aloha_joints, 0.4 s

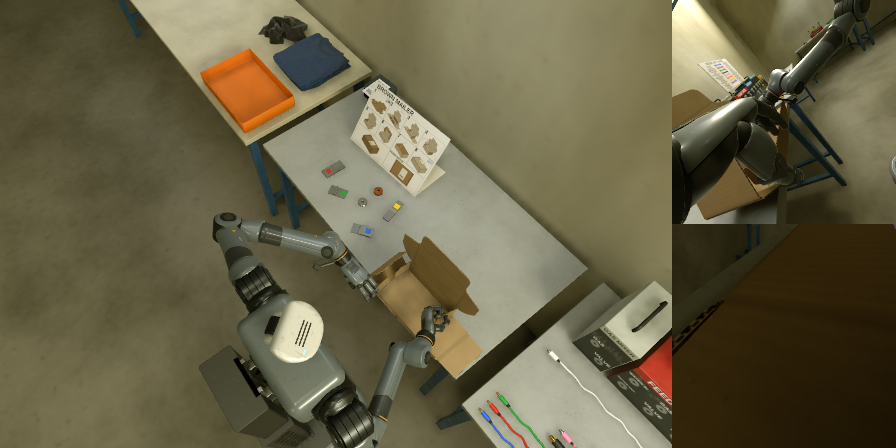R joints -7 16 -30 100 -15 -13 -51, 583 -120 855, 92 -24 -32, 25 97 -1, 0, tips 16 35 108, 24 50 110, 6 45 63, -14 43 56. L joints 3 73 -30 132 105 -38 -56, 380 121 898, 5 -36 -93, -16 92 -36, 67, tips 17 -5 124, 27 -88 125, 6 -89 125, -16 -89 121. Torso joints 699. Base. Camera 24 -288 2438, 26 39 -88, 80 -59 -3
[0.047, 1.279, -0.522, 2.302, 1.834, -0.660, -0.980, 0.70, 0.017, -0.005, 0.124, 0.027, -0.088, 0.125, 0.006, -0.089, 0.125, -0.016, -0.089, 0.121, -0.116, 0.287, -0.524, 1.745, -0.267, -0.218, -0.899, 0.00, 0.016, 0.035, 0.108, 0.024, 0.050, 0.110, 0.006, 0.045, 0.063, -0.014, 0.043, 0.056, 0.699, 0.000, 0.000, 0.000]

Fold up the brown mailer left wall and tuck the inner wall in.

[0.246, 1.135, -0.875, 2.320, 1.146, -0.694, -0.407, 0.70, 0.017, -0.004, 0.124, 0.027, -0.089, 0.125, 0.006, -0.089, 0.125, -0.016, -0.089, 0.121, -0.116, 0.282, -0.522, 1.735, -0.274, -0.216, -0.905, 0.00, 0.019, 0.055, 0.094, 0.023, 0.035, 0.099, 0.006, 0.045, 0.064, -0.013, 0.043, 0.056, 0.699, 0.000, 0.000, 0.000]
